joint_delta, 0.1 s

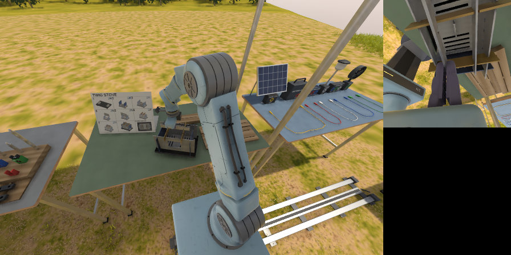R joints -15 27 1 104 -16 56 115, 531 128 229, 0 0 -100, 91 -40 0, 2. Torso joints 574. Base. Camera 18 165 742, 67 -18 -72, -26 -97 0

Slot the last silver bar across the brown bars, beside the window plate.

R499510500508508476506498 B500500500
